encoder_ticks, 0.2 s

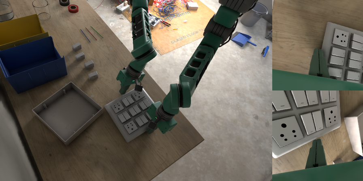R joints -58 -9 19 83 132 100 -61, 304 118 17, 34 -1 -94, 94 -1 34, 0. L joints 24 -42 22 108 164 85 -51, 309 336 17, 33 -1 -94, -2 -100 0, 0. Torso joints 473. Camera 611 506 783, -41 -40 -82, -82 56 13
1388,1950,2261,2992,3552,3183,1352,0,2322,1574,2302,3282,3913,3018,1464,0,473

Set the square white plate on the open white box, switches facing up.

1387,1954,2266,2992,3548,3194,1345,0,2312,1566,2306,3294,3907,3026,1471,0,473
